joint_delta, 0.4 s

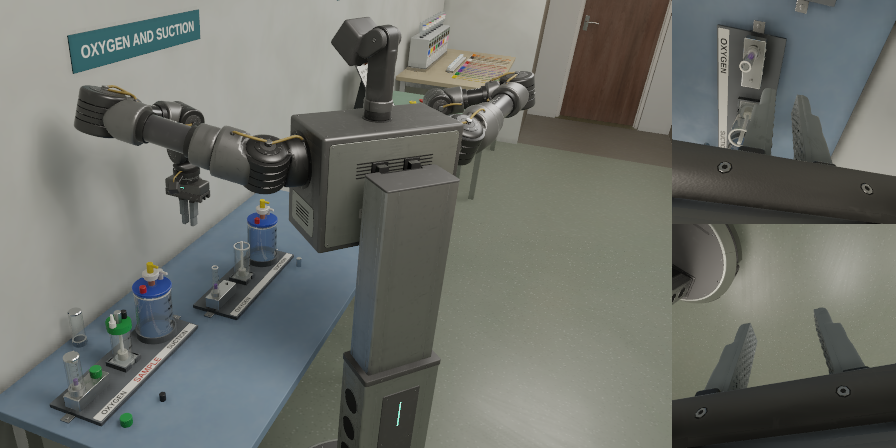R joints 113 65 -121 135 -77 0 -72, 360 -397 284, -1 0 -100, 75 -66 0, 52. L joints 112 55 -120 130 -73 2 113, 400 355 292, 0 0 -100, 76 65 0, 16. Torso joints 884. Base. Camera -1062 682 1052, 78 -42 -46, -44 -89 6

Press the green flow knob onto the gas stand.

R500502500500500499499500 L500499500501500500502500 B500500602
